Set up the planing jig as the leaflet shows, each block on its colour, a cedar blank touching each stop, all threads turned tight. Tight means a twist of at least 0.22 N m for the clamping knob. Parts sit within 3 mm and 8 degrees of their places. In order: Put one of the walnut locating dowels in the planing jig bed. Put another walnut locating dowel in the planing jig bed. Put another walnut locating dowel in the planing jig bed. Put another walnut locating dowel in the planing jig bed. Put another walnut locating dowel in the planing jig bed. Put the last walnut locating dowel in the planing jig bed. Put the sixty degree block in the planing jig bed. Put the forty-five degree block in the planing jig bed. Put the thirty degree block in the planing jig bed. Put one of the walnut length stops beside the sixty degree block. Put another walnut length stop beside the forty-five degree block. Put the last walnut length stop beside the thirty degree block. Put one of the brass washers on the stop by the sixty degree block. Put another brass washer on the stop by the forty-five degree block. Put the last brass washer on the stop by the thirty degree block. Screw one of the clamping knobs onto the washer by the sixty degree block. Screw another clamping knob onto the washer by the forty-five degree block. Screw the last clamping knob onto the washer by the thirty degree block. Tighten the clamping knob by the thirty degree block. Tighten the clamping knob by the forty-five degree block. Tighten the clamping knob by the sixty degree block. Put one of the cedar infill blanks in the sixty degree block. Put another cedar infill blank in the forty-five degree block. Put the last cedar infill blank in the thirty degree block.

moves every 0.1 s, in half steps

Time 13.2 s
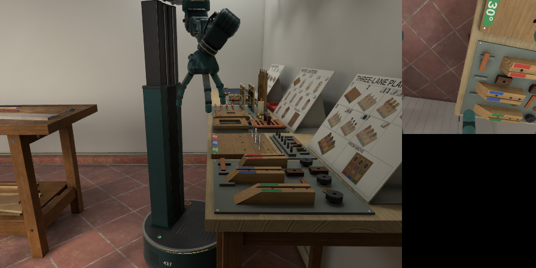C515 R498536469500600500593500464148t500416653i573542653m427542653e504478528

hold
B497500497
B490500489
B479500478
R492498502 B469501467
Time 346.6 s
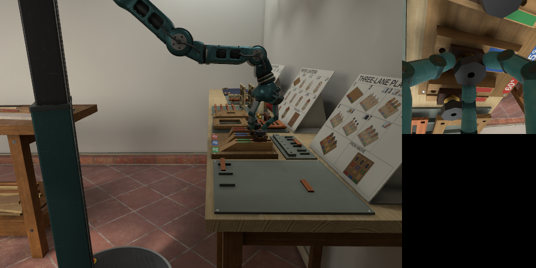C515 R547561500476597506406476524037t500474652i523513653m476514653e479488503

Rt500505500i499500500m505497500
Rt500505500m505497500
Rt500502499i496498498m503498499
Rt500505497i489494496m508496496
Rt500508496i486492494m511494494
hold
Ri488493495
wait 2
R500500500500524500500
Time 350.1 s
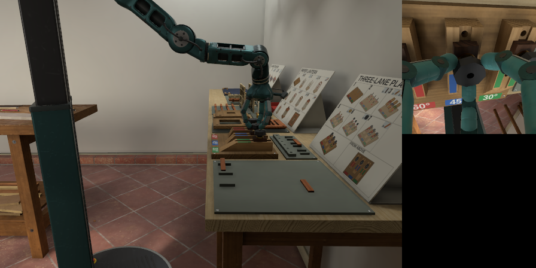C515 R546561500486597480446475420032t500476652i521512652m479512652e481486501

R503500497500610500500i486490493
R501500496498610500500i486490493
R500498498498584498500i486490493
R502498500500538498500i486490493m514491493
R502500500500510500500t500510496i488491494m512493494
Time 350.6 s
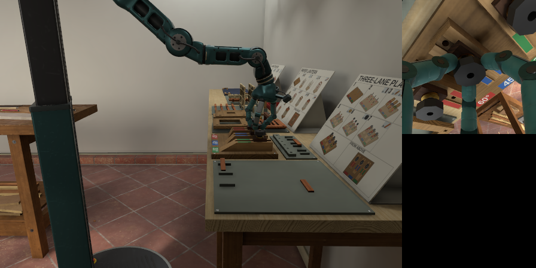C515 R547561500476597496404476483032t500477652i521512652m479512652e479488502

Rt500508497i489492495m510493495
Rt500510496i488491494m512492494
Rt500505498i494495497m506496497
Rt500501500i499500500m501500500
Rt500499500i501500500m499500500
Rt500498500i501501500m499501500
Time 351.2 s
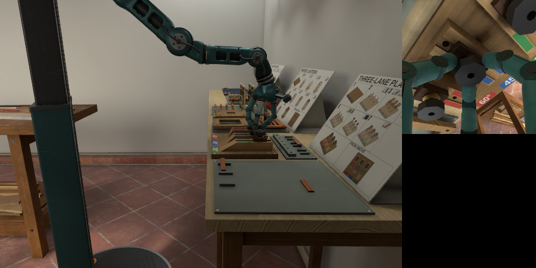C515 R547561500476597496404476484035t500475652i523513653m477513653e479488502

Rt500497500i501501500m499501500
Rt500497500i502501500m498501500
R498500502t500497500i503502500m497502500
hold
Rt500498500m499501500
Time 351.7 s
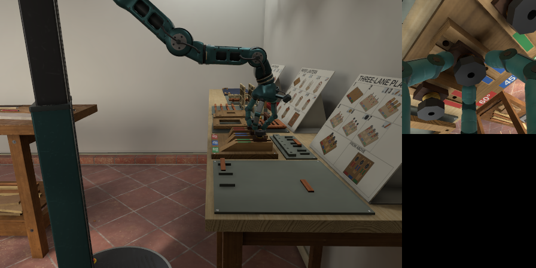C515 R547561500476597496404476484043t500471652i526515653m474515653e479488502

R500500500
hold
Rt500499500
R500500500500474500500
R498500502500430500500
R497500503500400500500
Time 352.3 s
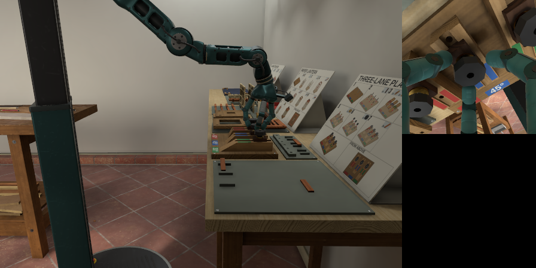C515 R546561500479597488416475452044t500470652i527515653m474515653e479488502

R497500503500392500500
R498498502500390500500
R498498502500390500500
R498500500502392500500
R498500500502392500500
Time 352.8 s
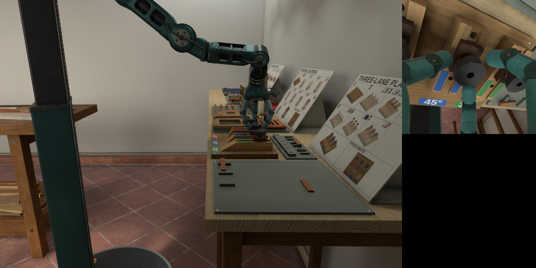C515 R546561500500597476499476403044t500470652i527515653m474515653e482485501

R498500500500390500500
R496500499500390502500
R497498497500390502500
R497500497500390500500
R498500498500392500500
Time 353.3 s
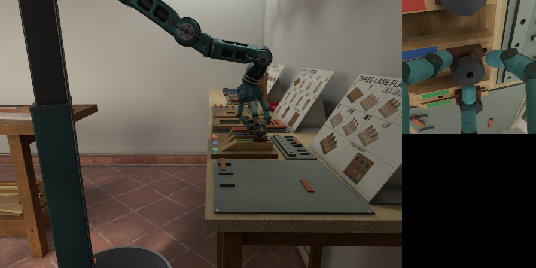C515 R546561500522597488584475451044t500470652i527515653m474515653e485481501

R498500498500392500500
R500498498500392500500
R500498500498390502500
R500498500498390500500
R500500498500390500500
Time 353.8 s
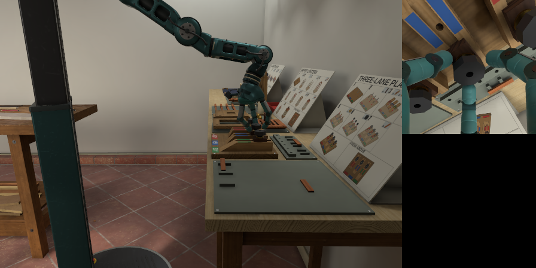C515 R546561500522597512584475548044t500470652i527515653m474515653e486480503

R502500498500390500500
R502500498498392500500
R502502498498392500500
R504500501500390500500
R502500502500390500500
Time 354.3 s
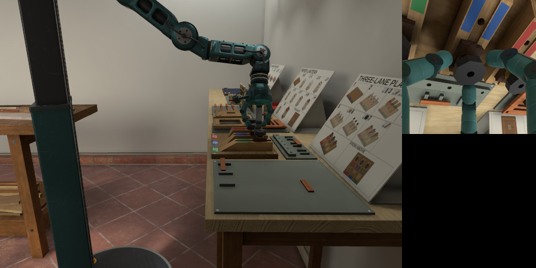C515 R546561500500597525500475597044t500470652i527515653m474515653e483484504

R502500502498392500500
R504500501498392500500
R503500503500390500500
R502500502500390498500
R500502502500392498500
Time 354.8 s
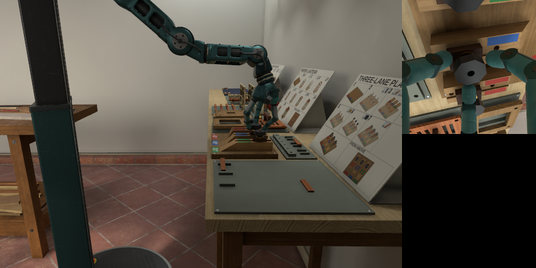C515 R547561500479597512416476549044t500470652i527515653m474515653e480488504

R500502500500416500500
R502500498500460500500
hold
hold
Rt500502500i496498499m503498499
Rt500505500i495497499m505497499
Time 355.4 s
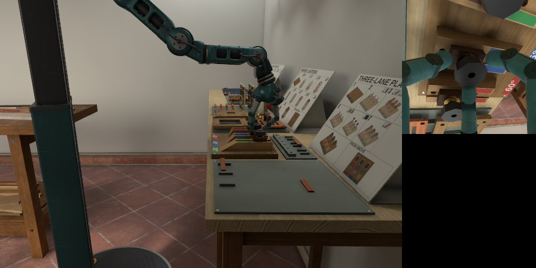C515 R547561500476597506406475524044t500470652i526515653m474515653e479488503

Rm505497500
Rt500505500i496498500
Rt500505500i496498500m504498500
Rt500502499i497498499m503498499
Rt500506497i491495496m509495496
Rt500511495i486492493m514492493
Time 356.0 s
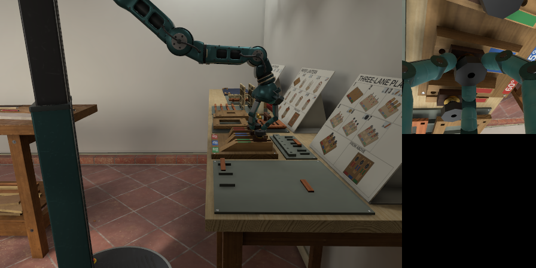C515 R547561500476597506406475524033t500475652i521512652m479512652e479488503

Ri485492492m515492492
Ri486492493m514492493
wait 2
R500498500500508500500
R498498498500546500500
R497498497500588500500
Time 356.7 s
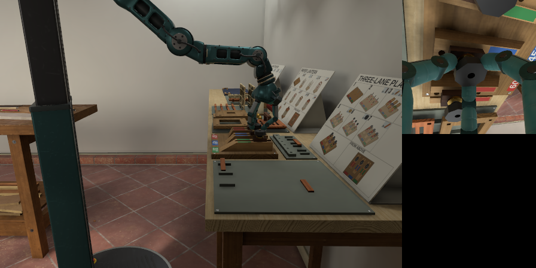C515 R547561500477597510411475538032t500476652i521512652m480512652e479488503

R497498497500606500500
R496498499500610500500
R496498499500610500500
R496498501500610500500
R496498501500610502500
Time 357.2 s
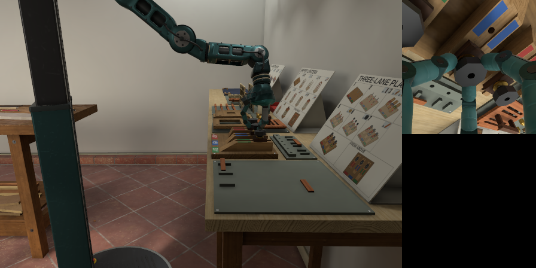C515 R546562499497597525487475596032t500476652i521512652m480512652e481486504

R495498503500608502500
R497498503500608500500
R497498503500610500500
R499498506500610500500
R499498506500608500500
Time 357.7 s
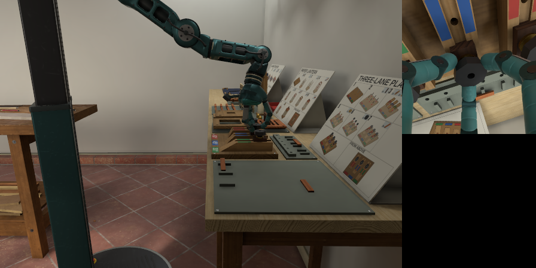C515 R546562500520597514577476560031t500476652i521512652m480512652e485481503

R501498504502610500500
R501498504502610500500
R503498505502610500500
R503498505502608498500
R503498505500610498500
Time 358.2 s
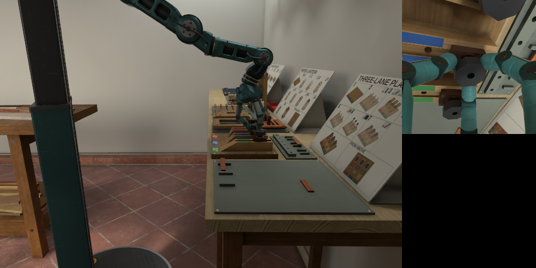C515 R546562500522597491590476464032t500476652i521512652m480512652e487479502

R505498503500610498500
R505498503500608500500
R506498501500608498500
R506498499500610498500
R506498499500610498500
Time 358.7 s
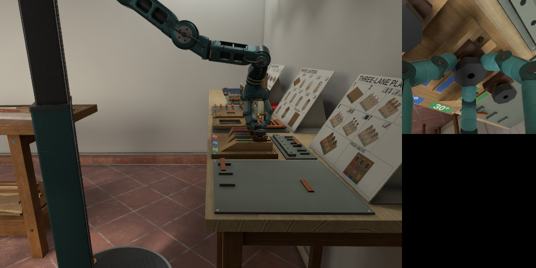C515 R546562500503597475513475404032t500476652i521512652m480512652e483483501

R504498499500608498500
R505498497500608498500
R505498497500610498500
R503498497500610500500
R503498497500610500500
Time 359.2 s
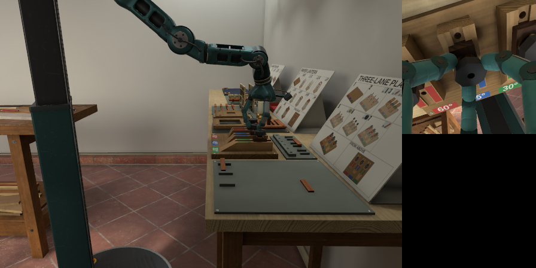C515 R547562500480597485423475441032t500476652i521512652m480512652e480487502

R501498496498602500500
R500498498498562498500
R500498500498520498500
hold
hold
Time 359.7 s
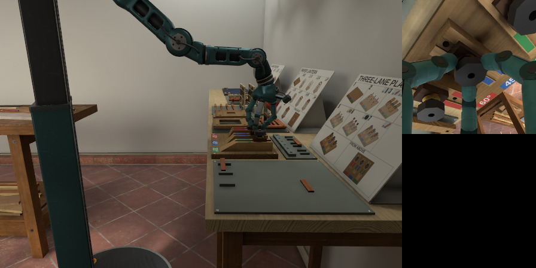C515 R547562500476597496404476484032t500476652i521512652m480512652e479489502

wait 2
Rt500505498i493496497m507496497
Rt500500501i499500500m501500500
Rt500499500i501500500m499500500
Rt500498500i501501500m499501500
Rt500498499i501501499m498501499
Rt500497499i502501499
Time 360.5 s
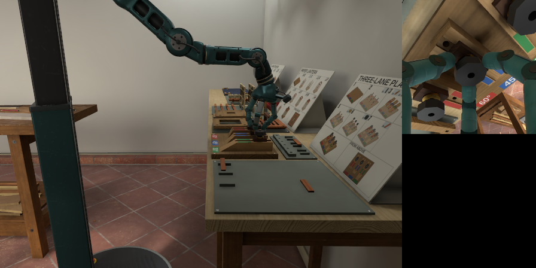C515 R547561500476597496404476483037t500473652i523513652m477513652e479488503

Rt500498500i502501500m498501500
Rm498501500
Rt500499501i502501501m498501501
Rt500499500
R500500500500476500500t500499500m499501500
R498500502500432502500
R497500503500400502500
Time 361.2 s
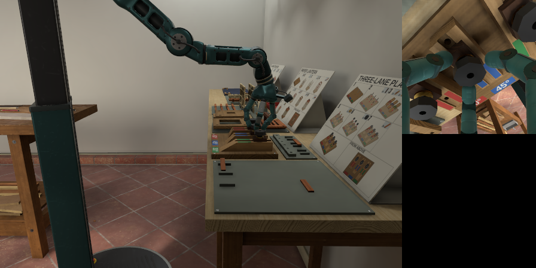C515 R546561500477597490411475461043t500470652i525515652m475515652e479488502

R497500503502392500500
R500498502502390500500
R498500502500390500500
R498500502500390500500
R498500500502392500500
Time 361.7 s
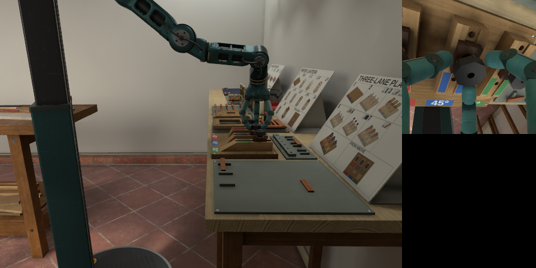C515 R546562500497597475489475404043t500470652i526515652m474515652e482485502

R496498499502392500500
R497500497500390500500
R497500497500390500500
R498498498500390502500
R498498498500392502500
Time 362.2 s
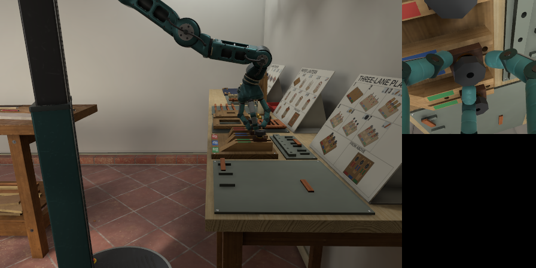C515 R546562500520597486578475443043t500470652i526515652m474515652e486480501

R498500500500392500500
R498500498500390500500
R498500498498390500500
R500498498498390500500
R502500500500392502500
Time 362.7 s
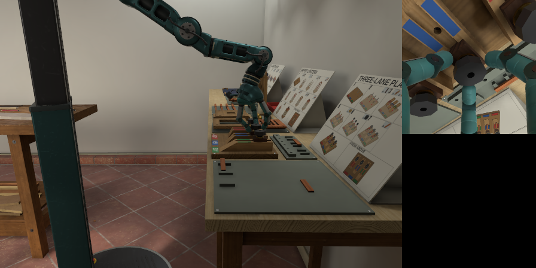C515 R546561500523597510589475539043t500470652i526515652m474515652e486480503

R502500498500392502500
R502500498500390500500
R502500500500390498500
R502500500498392498500
R504500501498392500500
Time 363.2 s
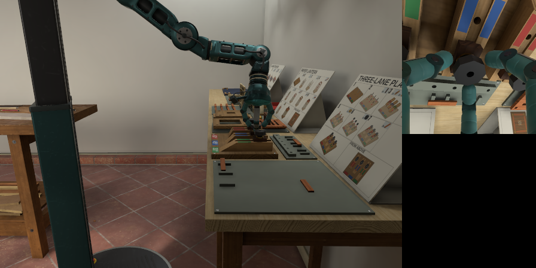C515 R546561500503597525511475596043t500470652i526515652m474515652e483484504

R504500501500390500500
R504500501500390500500
R502502502500392500500
R502500502500392498500
R500500502500390498500
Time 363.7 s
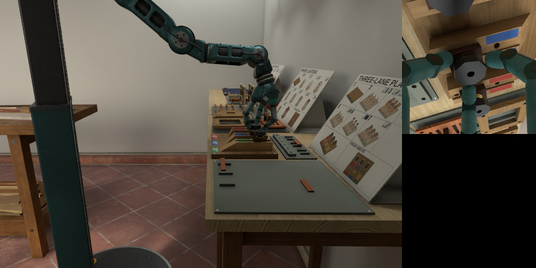C515 R547561500480597515422475558043t500470652i526515652m474515652e480487503

R500500500500416498500
R502500498500460498500
hold
R500500500
hold
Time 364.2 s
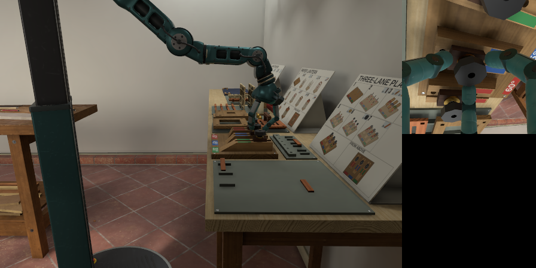C515 R547561500477597506406476523043t500470652i526515652m474515652e479488503

Rt500505500i496498500m503498500
hold
Ri496498500
Rt500505500i499500500m503498500
Rm503498500
Rt500501500i498499499m501500500
Rt500504498i491495497m506497498
Rt500509496i486492494m512493495
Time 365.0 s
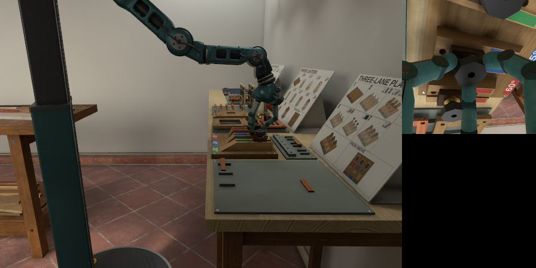C515 R547561500476597506406476524034t500476652i522513652m478513652e479488503

Rt500512495i483490493m515492493
Ri485491493
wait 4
R500500500500526500500
R498500498500570500500
R498500498500598502500
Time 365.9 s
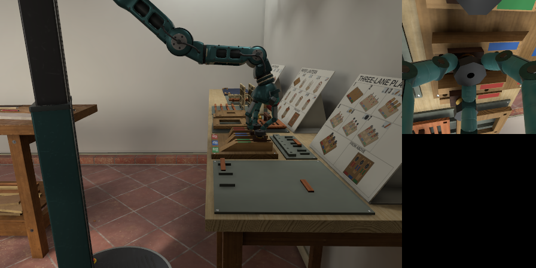C515 R547562500480597514420476554032t500477652i521512652m479512652e479488503

R497500497500608502500
R496500499500610500500
R496500499500610500500
R496500501500610502500
R498500502500610502500
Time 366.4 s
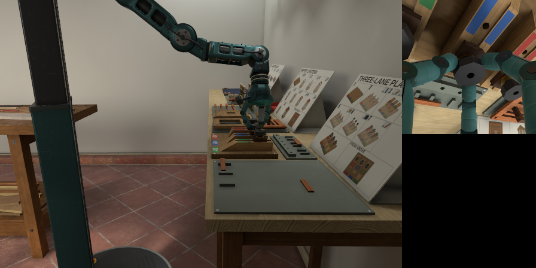C515 R546562500502597525507475597032t500477652i521512652m479512652e482485504

R497500503500610500500
R497498503500610500500
R499498504500610502500
R499500504502610500500
R499500504502610500500
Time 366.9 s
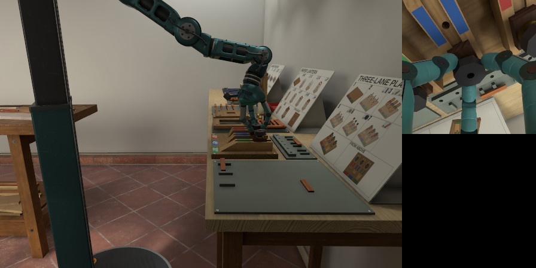C515 R546562500522597510587475542032t500477652i521512652m479512652e486480503

R501498504502610500500
R501498504502610500500
R503500505500608500500
R503500505500608498500
R503498503500610498500
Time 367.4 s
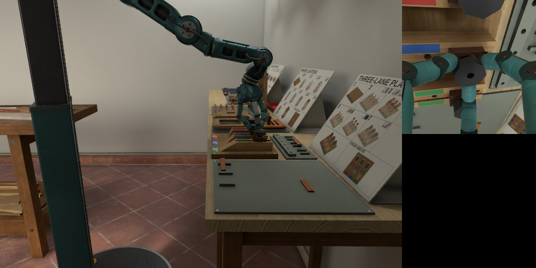C515 R546562500520597486580475446032t500477652i521512652m479512652e487479502

R505500503502610498500
R506500501502610498500
R504498501500608498500
R504500499500608500500
R504500499500610500500
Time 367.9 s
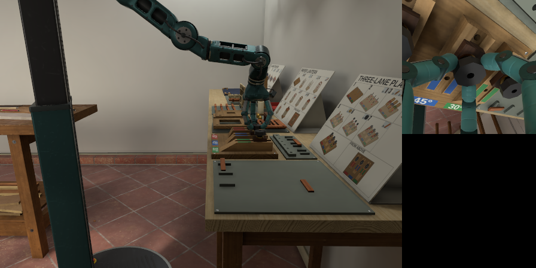C515 R546562500498597476493476403032t500477652i521512652m479512652e483483501

R504500499500610500500
R505500497500610498500i487491494
R503500497498610498500
R503500497498608500500
R503500497500608500500
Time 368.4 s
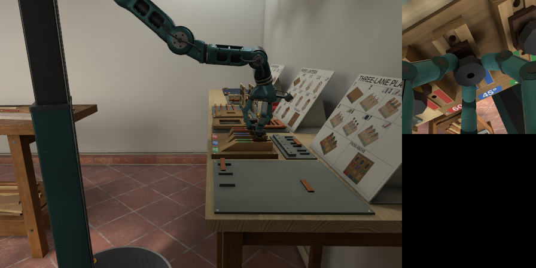C515 R547562500477597489413475457032t500477652i521512652m479512652e480487502

R502500498500584498500
R500498500498540498500
R500498500498510500500
hold
hold
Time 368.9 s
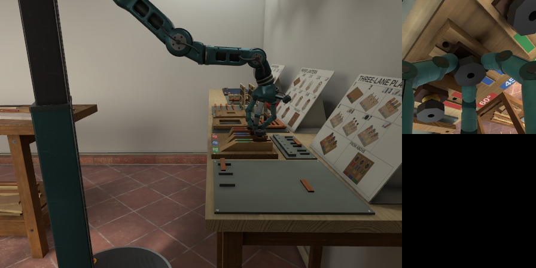C515 R547562500476597496404476484032t500477652i521512652m479512652e479489502

Rt500506497i493495497m507496497
Rt500499500i499500500m501500500
Ri501500500m499500500
Rt500499500i501501500m499501500
Rt500498500i502501500m499501500
Rt500497500i502501500m498501500
Rt500497500i503502500m497502500
Ri502501500
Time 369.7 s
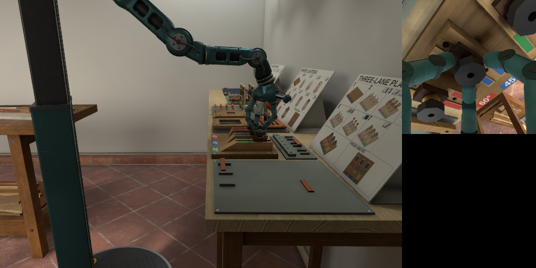C515 R547562500476597496404476484041t500472652i525515653m474515652e479488502

Rt500498500m499500500
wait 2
Rt500499500
R500500502500476500500
R499500504500432502500
R497500503500402500500
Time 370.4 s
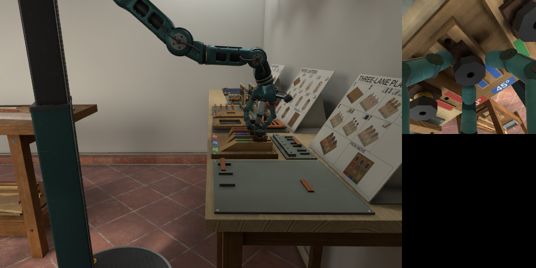C515 R546562500477597490411475461043t500470652i526515653m474515652e479488502

R498500502502394500500
R498500502502392500500
R500498502500392500500
R498500500500394500500
R498500500502394500500
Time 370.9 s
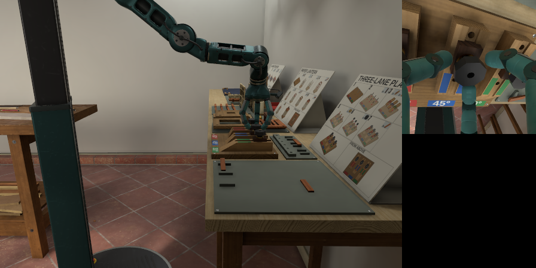C515 R546562500497597475487475404043t500470652i526515653m474515652e482485501

R496500499500392500500
R496500499500392500500
R496500499500394502500
R498498498500394502500
R498498498500392500500
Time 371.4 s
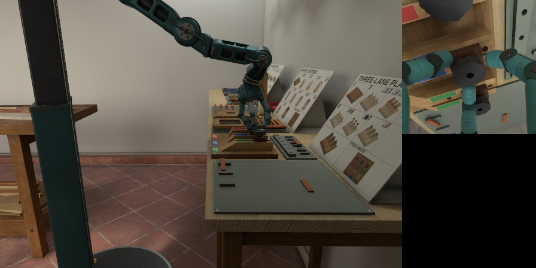C515 R546562500519597484575475439043t500470652i526515653m474515652e486480502

R498500498500392500500
R498500498500394500500
R500498498500394500500
R500500498498392502500
R502500498498392500500
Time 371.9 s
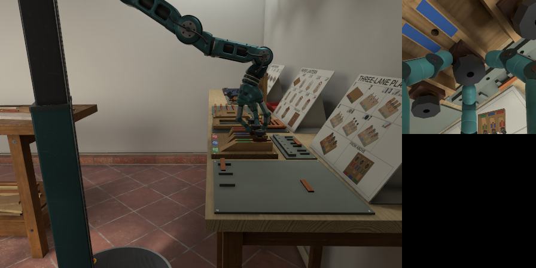C515 R546562500523597508591475533043t500470652i526515653m474515652e487479503

R502500500500394500500
R500500500500394500500
R502498498498392500500
R502500498498392500500
R504500501500394500500
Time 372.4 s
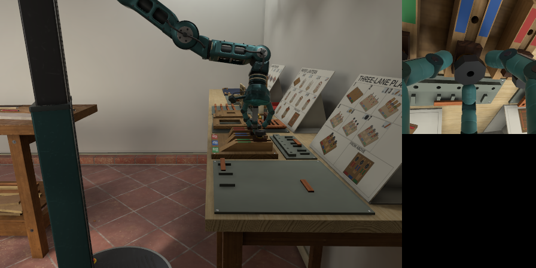C515 R546562500505597524518475595043t500470652i526515653m474515652e484483504

R502502502500394500500
R504500501500394500500
R502500502500394500500
R502500502500394498500
R502500502500392498500
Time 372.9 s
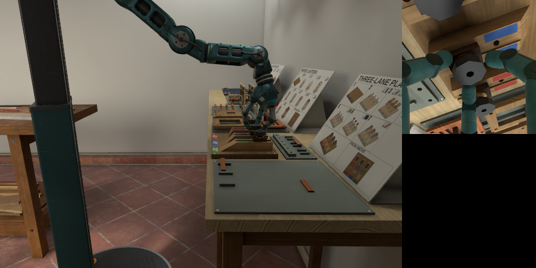C515 R547562500481597517429475565043t500470652i526515653m474515652e480487504

R502500500498418498500
R500502498500462498500
R500500498500490500500
hold
hold
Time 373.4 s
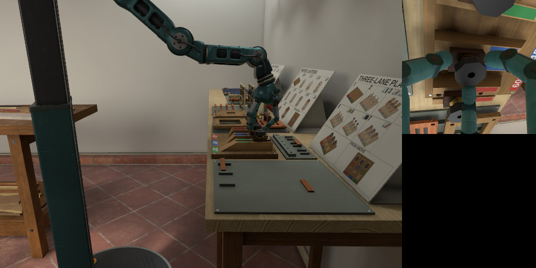C515 R547562500477597508409476534043t500470652i526515653m474515652e479488503

Rt500505500i495497500m504498500
hold
Rt500505500m504498500
Rt500505500i499500500m504498500
Rt500502500m504498500
Rt500503499i495497498m504498499
